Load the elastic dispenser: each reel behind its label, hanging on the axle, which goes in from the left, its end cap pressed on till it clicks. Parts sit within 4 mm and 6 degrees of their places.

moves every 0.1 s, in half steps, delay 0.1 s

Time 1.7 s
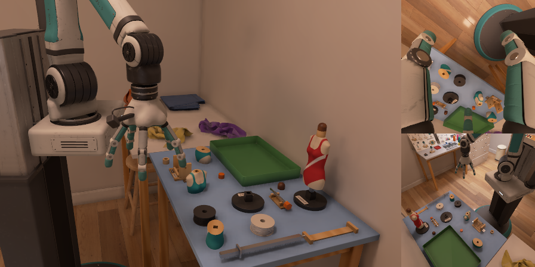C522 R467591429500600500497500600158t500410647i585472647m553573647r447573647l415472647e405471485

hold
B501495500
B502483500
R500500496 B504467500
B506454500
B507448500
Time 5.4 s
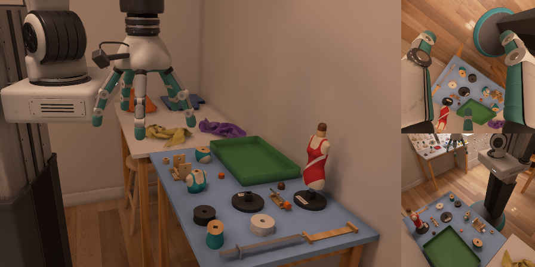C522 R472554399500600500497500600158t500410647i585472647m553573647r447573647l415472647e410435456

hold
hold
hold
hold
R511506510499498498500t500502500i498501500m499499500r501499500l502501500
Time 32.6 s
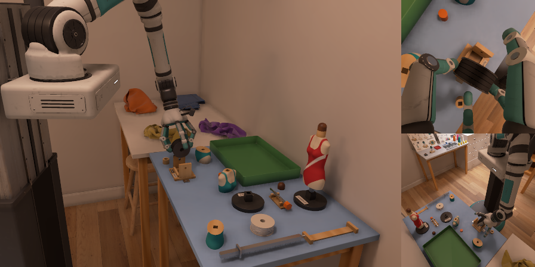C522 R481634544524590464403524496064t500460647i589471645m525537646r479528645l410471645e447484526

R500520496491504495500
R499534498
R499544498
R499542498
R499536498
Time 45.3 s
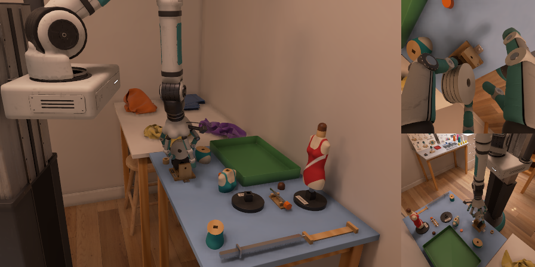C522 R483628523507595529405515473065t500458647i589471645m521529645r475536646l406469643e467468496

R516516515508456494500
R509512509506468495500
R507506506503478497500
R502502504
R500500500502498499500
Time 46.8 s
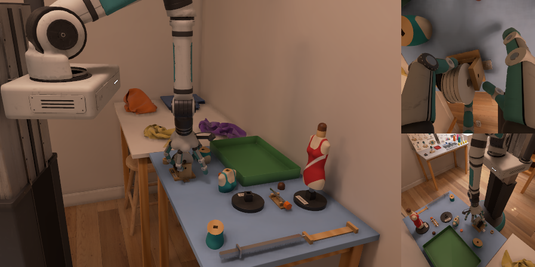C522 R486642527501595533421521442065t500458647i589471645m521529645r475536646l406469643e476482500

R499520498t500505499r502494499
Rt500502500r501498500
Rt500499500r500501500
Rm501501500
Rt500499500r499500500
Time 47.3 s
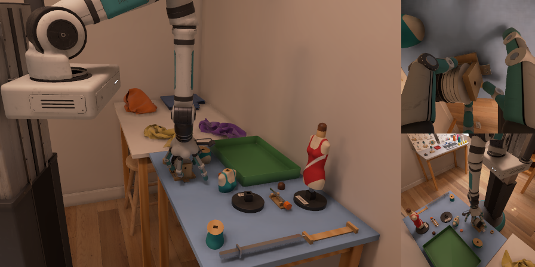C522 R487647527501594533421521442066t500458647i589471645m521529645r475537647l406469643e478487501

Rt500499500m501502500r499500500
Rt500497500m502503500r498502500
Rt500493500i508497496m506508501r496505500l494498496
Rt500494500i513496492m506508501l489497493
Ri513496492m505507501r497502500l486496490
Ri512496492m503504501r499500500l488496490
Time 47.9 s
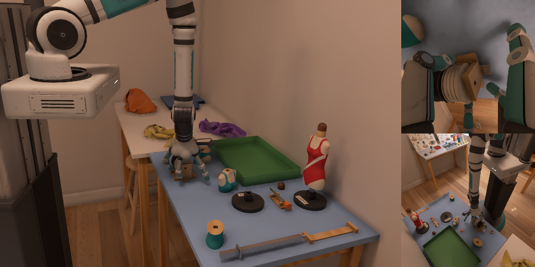C522 R487647527501594533421521442081t500450647i598468641m527537646r471541647l399467639e478486501

Ri512496491l492497493
Ri509497492l493497494
Rl494498495
Ri503499497
hold
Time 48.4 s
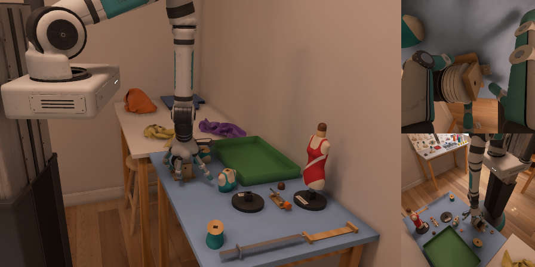C522 R487647527501594533421521442084t500450647i609465633m529540647r470541647l389464631e478486501

hold
R497482499
R497462499i503499497
R499440498i503499497
R498428496
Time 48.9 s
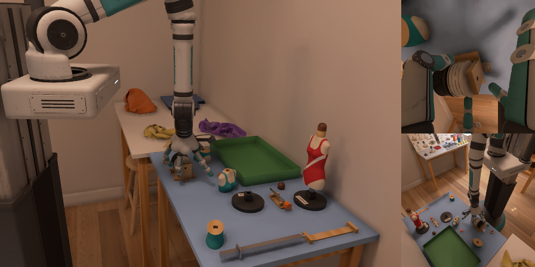C522 R486644527501594533421521442084t500450647i611464631m529540647r470541647l387463629e476483500

R498434496
R497452497
R497476499
R497492499
hold
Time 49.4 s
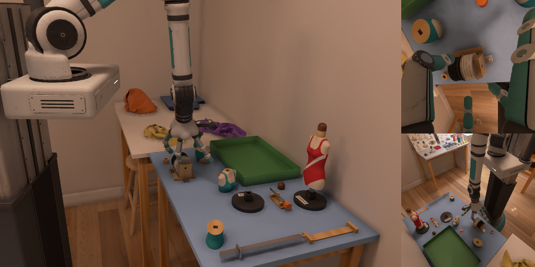C522 R486630527501594533421521442084t500450647i611464631m529540647r470541647l387463629e470470496

hold
Rm501501500
Rt500494501i499501501m504505501r497504501l504501503
Rt500485503i490503508m511516503r489515503l512504510
Rt500467502i480506513m519526502r483523502l521507514
Rt500467499i478507513m519526499r482524499l523508514
Rt500479497i485505507m514519497r486519497
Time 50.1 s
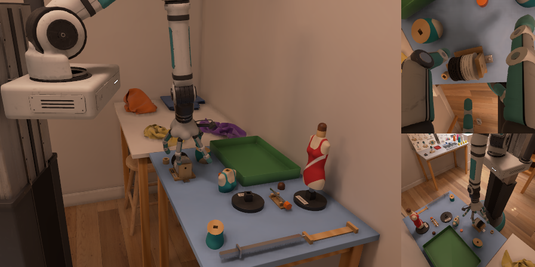C522 R486630527501594533421521442117t500433650i600467640m539554650r461554650l397467638e470470496

Rt500489497i495502501m507509497r492511497
Rt500495498i499500498
hold
R499498498t500505500i499500500m499499500r501499500l502501501
R503498492498506501500t500509500i496502500m497496500r503496500l505502500
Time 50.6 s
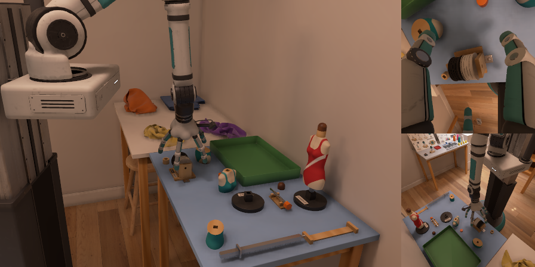C522 R486630527501594533421521442158t500409647i585472647m553572647r447572647l414472647e470470496

R507496486496516502500t500512500i493503500m495494500r505494500l509502500
R512496479492528502500t500510500i490503500m494492500r506492500l510503500
R518496472490538502500t500508500i490503500m494492500r506492500l510503500
R524496465489548505500t500506500i490503500m494491500r506491500l510503500
R527494459487554506500t500504500i490503500m494491500r506492500l510503500
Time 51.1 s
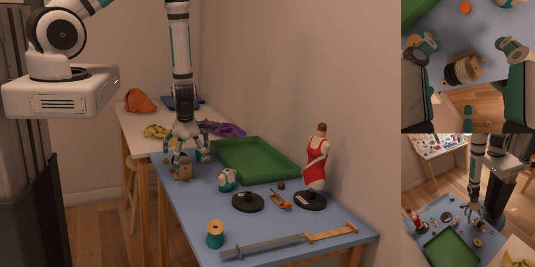C522 R490630523505596527411517458139t500424647i574476647m546563647r454563647l426476647e470469494

R531494457486558504500t500504500i490503500m494491500r506492500l510503500
R532494459488560503500t500505500i490503500m494491500r506492500l510503500
R532496459490560502500t500507500i490504500m494491500r506492500l510503500
R530496460490558502500t500508500i489504500m493491500r506491500l510504500
R530496460490558502500t500508500i489504500m493491500r506491500l510504500
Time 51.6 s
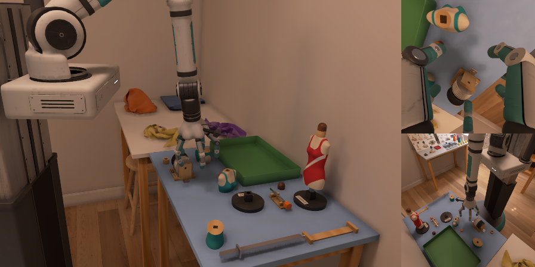C522 R498629512512599513401511508113t500432647i560480647m537550647r463551647l440480647e471468491

R531496462490560502500t500508500i489503500m493491500r507491500l511504500
R532496464492560502500t500508500i489503500m493491500r507491500l511503500
R533496465495560502500t500508500i489504500m493491500r507491500l511503500
R534496465495560502500t500509500i489504500m493490500r507490500l511504500
R534498465494558501500t500510499i488504499m493490499r507490499l512504499
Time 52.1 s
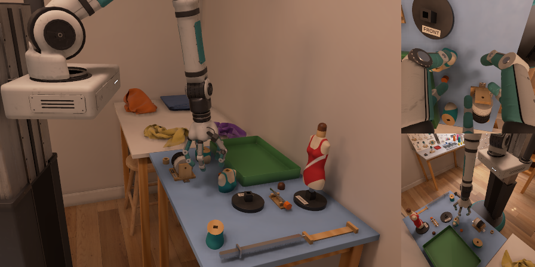C522 R507628502512599498420511559083t500444647i544486647m527537647r472538647l456485647e473469488

R535498466496558500500t500511499i488504499m493490499r507490499l512504499
R534498469496560500500t500511500i488504500m493490500r507490500l512504500
R534498469496560502500t500511500i490503500m494491500r507490500l511503500
R537500470496560502500t500511500i496501500m497496500r503496500l505501500
R537500470498560501500t500511500i496501500m497497500r503496500l504501500
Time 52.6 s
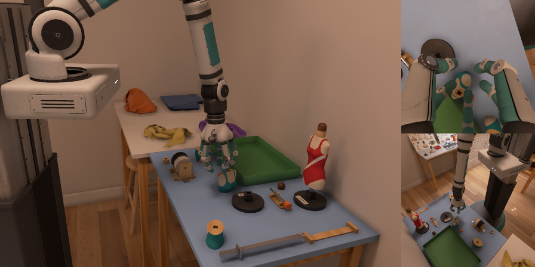C522 R516628493507599489463513592049t500461647i527491647m517523647r483524647l472491647e478471484

R535502471498560501500t500511500l502501500
R538502472500560500500t500504498i490503496m494492496r506491496l510504496
R539502474501560502500t500501500i499500500m500499500r501499500l501501500
R539502474501560502500t500502500
R539502475501560502500t500503500i497501499m498497499r502497499l503501499
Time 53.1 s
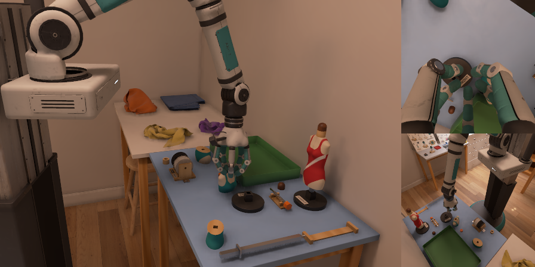C522 R527629486498599486518514597030t500472645i520493645m512517645r488517645l480494645e483477479

R540504477502560504500t500511495i485505492m490487492r510487492l515505492
R542504476503560503500t500501500i502500500m501501500r499502500l498499500
R542504476503560503500t500499502
R542504476504560505500
R543506478504558505500r497504502
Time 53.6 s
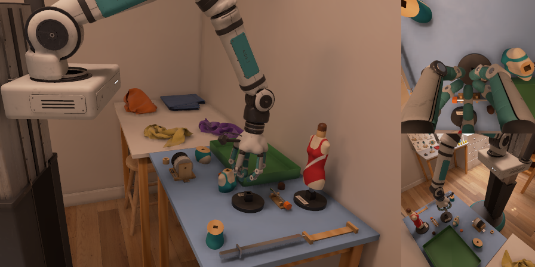C522 R538631480488599492567514573025t500477645i519494644m511515644r489516645l481494644e489484472

R545506479504558505500m501502501
R545508479507560506500
R545508479508560507500
R546508481510558508500
R549508482510558508500
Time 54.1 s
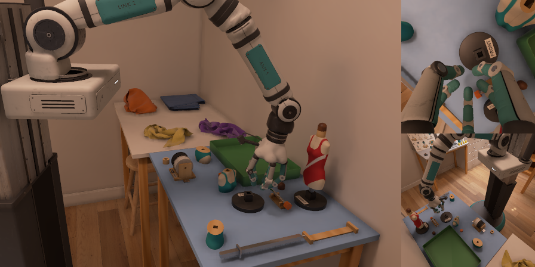C522 R549633476482598504593516532033t500475647i523493646m514520646r486520646l477492646e495494464

R551508481510558508500
R551510481513558509500
R553510480516558510500
R553512480516556510500
R548510485515548509500
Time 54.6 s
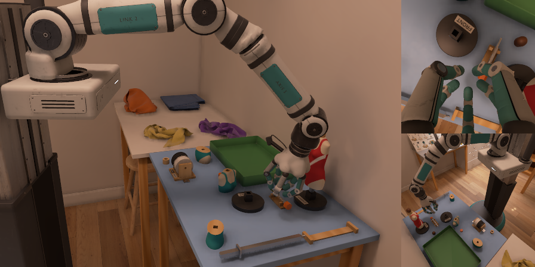C522 R564636471481594527594526477033t500475647i523493646m514520647r486520646l477492646e499510454

R540508486515540509500
R529504491511530506500
R518504492508522503500
R509500496
hold
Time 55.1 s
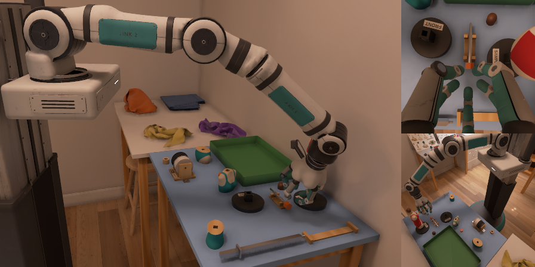C522 R574638469485589543579537450033t500475647i523493646m514520647r486520646l477492646e500524448

R497498499500500500500
hold
hold
R496510506
R494522511
R490538518
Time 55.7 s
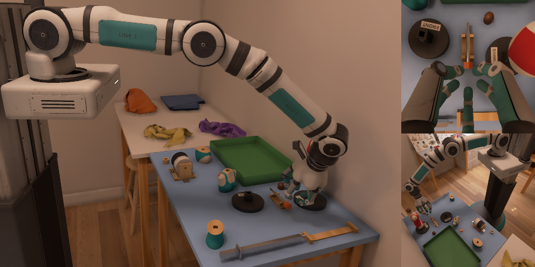C522 R575638469486589543578537449033t500475647i523493646m514520647r486520646l477492646e499525448

R492544521
R490544522
R493534519
R492526512
R493518510
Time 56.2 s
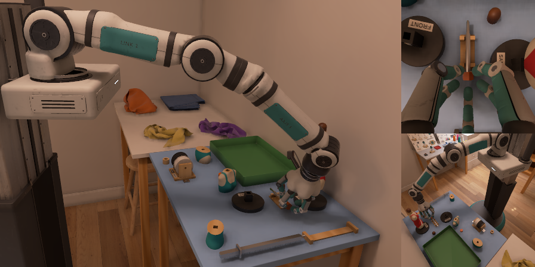C522 R573650475485589543578537449033t500475647i523493646m514520647r486520646l477492646e499535451

R495510504
hold
hold
Rt500503500i500500501m499499500r501499500l501500501
Rt500506500i496501501m497496500r503496500l504501501
R497498499
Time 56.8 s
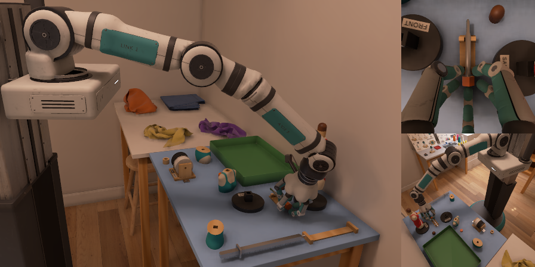C522 R572653476486589543578537449033t500476647i524493646m514520647r486520647l476492646e498537451

Rt500506500i495501500m497496500r503496500l506502500
Rt500506500i494502500m497496500r503496500l506502500
Rt500504500i494502500m497496500r503496500l506502500
Rt500500499i494502499m500500499r503495499l506502499
Rt500502499i498501499m499498499r501498499l503501499
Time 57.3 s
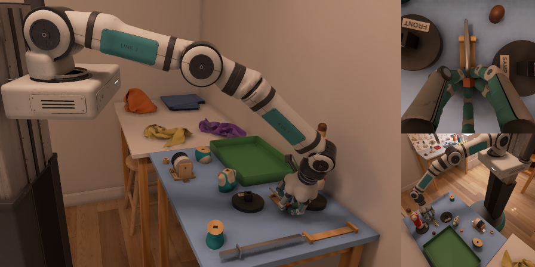C522 R572653476486589543578537449020t500483648i517495647m511516648r489515647l483494648e498537451

Rt500507497i494502496m496494496r504495496l507502496
Rt500510495i490503494m493490494r506491494l511504493
Rt500509496l510504494
Rm493491495
R498498501t500507497l509503495
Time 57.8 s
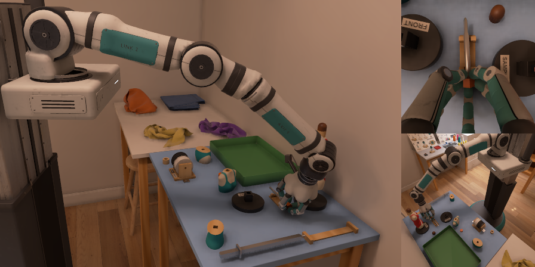C522 R572653476486589543578537449018t500485647i515495647m511515647r490514647l485495647e498537451

hold
R497498499
hold
hold
R497480499
R496458500
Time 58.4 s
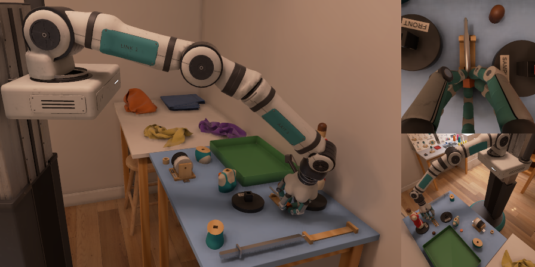C522 R572653476486589543578537449018t500485647i515495646m511515647r490514647l484495647e498538451

R491434504499496498500
R476424511496490502500
R455422527491476504500t500508496i490504495m492490494r507490494l511504494
R431432540485464505500t500509495i489504494m491489493r508489493l513504493
R418438551482456504500r508488493
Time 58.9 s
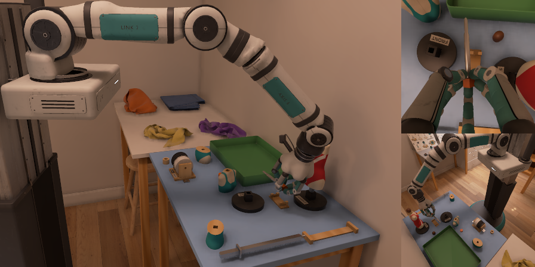C522 R566636480480591537583535457018t500485647i515495646m510515647r490514647l484495647e500516454

R412440553482452504500i489504494
R415444554482450504500
R418448553482450504500l513505493
R422452551484450503500
R424456550486448502500
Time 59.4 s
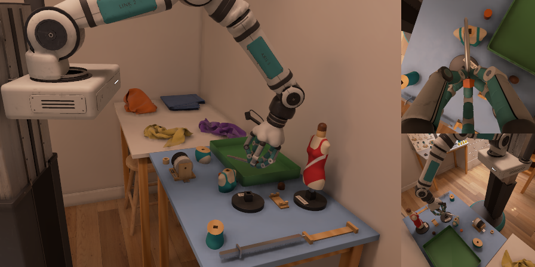C522 R544622493468594510594532491017t500485647i515495646m510514647r490514647l485495647e493492470

R427462551487448500500
R430466549488450499500
R433470550488450499500
R435474550488450499500
R437480551488450499500
